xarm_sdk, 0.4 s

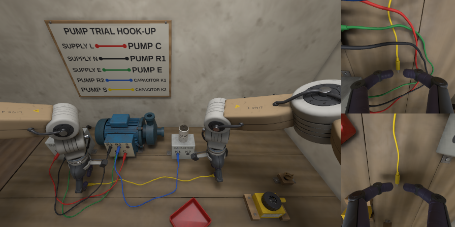R 422 -176 823, 1 -15 -99, 100 8 0, 19, tips 0 -18 130, 0 18 131. L 384 316 823, -1 14 -99, -100 -7 0, 19, tips 0 18 130, 0 -17 131. Base. Head 0 40. Camera 104 0 1393, 76 0 -65, 0 -100 0
right.set_servo_cartesian([422.1, -175.7, 822.8, 179.8, 8.6, 94.3])
right.set_gripper_position(130)
right.move_thumb(0.0, -18.0, 129.7)
right.move_index(0.0, 17.9, 130.7)
left.set_servo_cartesian([383.5, 315.6, 823.2, -179.9, 8.3, -85.8])
left.set_gripper_position(125)
left.move_thumb(0.0, 18.0, 130.2)
left.move_index(0.0, -17.2, 130.7)
base.move(0.0, 0.0, 0.0)
head.move(-0.1, 40.1)

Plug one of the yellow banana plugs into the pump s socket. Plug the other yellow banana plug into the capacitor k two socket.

right.set_servo_cartesian([422.2, -176.0, 821.3, 179.8, 8.6, 94.3])
right.move_thumb(0.0, -17.6, 129.7)
right.move_index(0.0, 17.5, 130.6)
left.set_servo_cartesian([384.5, 315.1, 820.8, -179.9, 8.3, -85.8])
left.set_gripper_position(127)
left.move_thumb(0.0, 17.6, 129.8)
left.move_index(0.0, -16.9, 130.4)
